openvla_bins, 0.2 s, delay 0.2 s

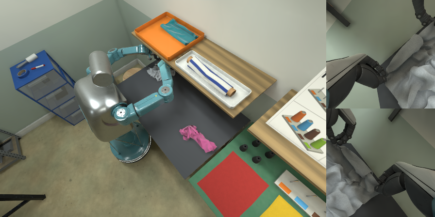R 93 -351 1345, 23 36 90, 56 -81 19, 0, tips 16 41 124, 21 55 126, 5 55 125. L -39 -466 1448, 22 42 88, -75 65 -12, 0, tips 17 -43 123, 23 -56 125, 4 -53 123. Base. Camera 1073, -13 -49 -86

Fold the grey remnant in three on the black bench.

128 129 128 128 128 128 0 128 128 128 128 128 128 128 128 128 128 128 128 129 129 128 0 128 128 128 128 128 128 128 128 128 128 128 128
